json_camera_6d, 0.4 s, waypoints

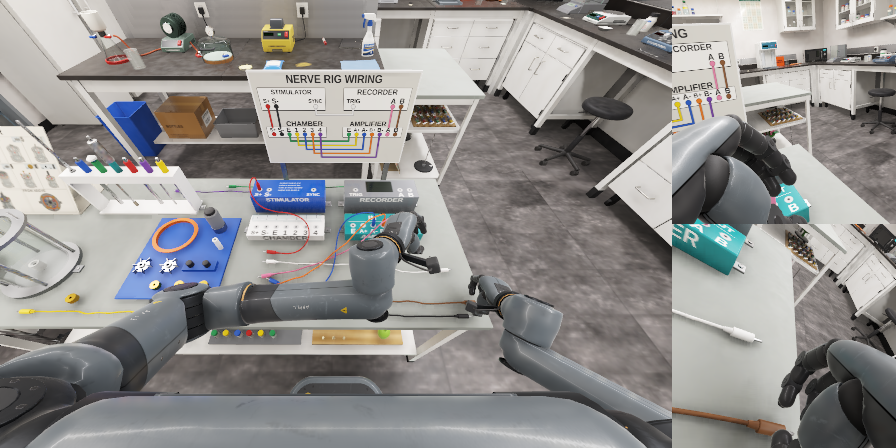R 380 211 642, 0 62 78, 36 -73 58, 9, tips 18 28 108, 26 64 109, 6 43 75, -13 40 67. L 199 36 555, 60 35 72, -10 93 -36, 28, tips 17 -25 124, 25 -69 125, 6 -69 125, -13 -40 67. Base. Head 0 52. Camera 663, 0 -62 -79
{"right": {"position": [0.380, 0.211, 0.642], "rotation": [-0.935, -0.277, 0.222, 0.355, -0.734, 0.579], "gripper": 0.009, "thumb": [0.018, 0.028, 0.108], "index": [0.026, 0.064, 0.109], "middle": [0.006, 0.043, 0.075], "ring": [-0.013, 0.040, 0.067]}, "left": {"position": [0.199, 0.036, 0.555], "rotation": [0.796, -0.144, -0.589, -0.102, 0.926, -0.364], "gripper": 0.028, "thumb": [0.017, -0.025, 0.124], "index": [0.025, -0.069, 0.125], "middle": [0.006, -0.069, 0.125], "ring": [-0.013, -0.040, 0.067]}, "base": [0.000, 0.000, 0.000], "head": [0.000, 0.907]}

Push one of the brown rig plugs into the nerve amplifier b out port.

{"right": {"position": [0.380, 0.217, 0.650], "rotation": [-0.935, -0.278, 0.221, 0.355, -0.734, 0.579], "gripper": 0.009, "thumb": [0.017, 0.027, 0.108], "index": [0.026, 0.065, 0.109], "middle": [0.006, 0.043, 0.075], "ring": [-0.013, 0.041, 0.066]}, "left": {"position": [0.197, 0.043, 0.542], "rotation": [0.766, -0.200, -0.610, -0.057, 0.925, -0.375], "gripper": 0.028, "thumb": [0.017, -0.025, 0.124], "index": [0.026, -0.069, 0.125], "middle": [0.006, -0.069, 0.125], "ring": [-0.013, -0.040, 0.067]}, "base": [0.000, 0.000, -0.001], "head": [0.000, 0.907]}
